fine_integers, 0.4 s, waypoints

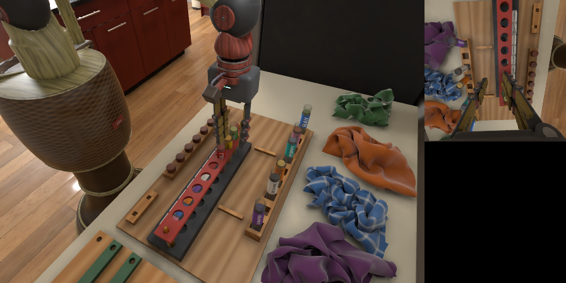R 656 -125 186, 0 0 -100, -98 20 0, 39. Camera 759 -543 595, -25 67 -70, 95 31 -4
65579,-12460,18578,19868,-24310,-25,3887

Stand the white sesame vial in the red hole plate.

76975,-16285,16835,19719,-24336,-25,3887
